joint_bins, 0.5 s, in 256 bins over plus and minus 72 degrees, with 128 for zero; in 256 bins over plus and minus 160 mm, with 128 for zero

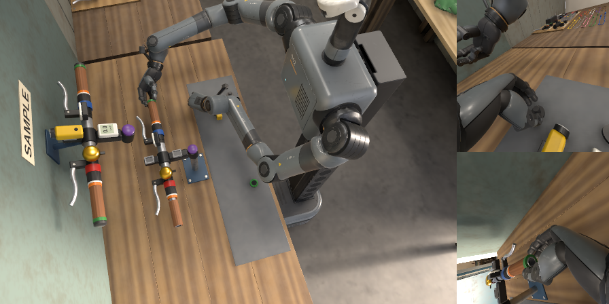R joints 25 57 -33 71 134 -55 39, 596 -259 1020, -5 100 2, 71 4 -70, 30, tips 17 20 124, 25 66 125, 6 68 124, -14 42 56. L joints 33 -1 -78 75 12 -44 60, 384 -279 890, -21 -27 -94, -79 61 0, 28, tips 17 -25 123, 25 -69 125, 6 -69 125, -13 -40 67. Torso joints 819. Base. Camera 521 539 2210, -13 -39 -91, -97 25 3

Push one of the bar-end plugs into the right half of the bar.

128 128 128 128 128 128 128 119 128 125 128 129 137 128 128 134 128 128 126 135 132 128 122 124 129 132 135 47 128 124 128 128 132 128 128 132 128 128 128 128 128 128 128 128
